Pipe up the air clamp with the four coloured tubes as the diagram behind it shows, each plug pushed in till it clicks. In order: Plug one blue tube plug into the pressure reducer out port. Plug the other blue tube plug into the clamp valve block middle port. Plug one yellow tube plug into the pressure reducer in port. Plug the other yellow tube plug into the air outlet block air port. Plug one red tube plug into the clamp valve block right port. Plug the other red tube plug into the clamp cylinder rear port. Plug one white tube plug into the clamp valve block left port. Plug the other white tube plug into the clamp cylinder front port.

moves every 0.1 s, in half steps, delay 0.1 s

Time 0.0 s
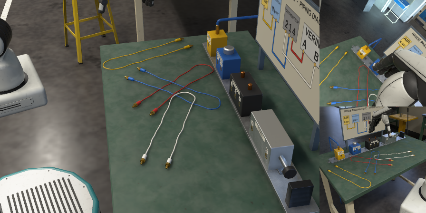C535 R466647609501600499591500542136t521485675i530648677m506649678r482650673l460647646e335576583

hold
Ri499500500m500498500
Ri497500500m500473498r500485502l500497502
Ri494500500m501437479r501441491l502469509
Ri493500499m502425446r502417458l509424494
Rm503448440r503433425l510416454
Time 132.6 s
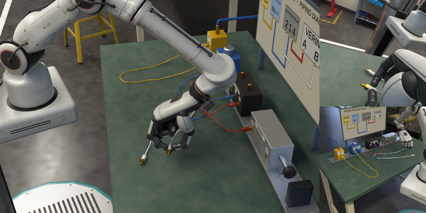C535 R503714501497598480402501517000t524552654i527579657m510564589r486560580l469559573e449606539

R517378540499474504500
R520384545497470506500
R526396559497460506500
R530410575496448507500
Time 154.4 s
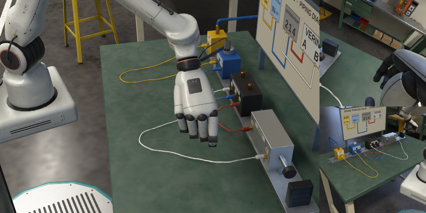C535 R530693483516599501507500400025t524534655i523599657m509562605r486557594l470555585e425585545

done
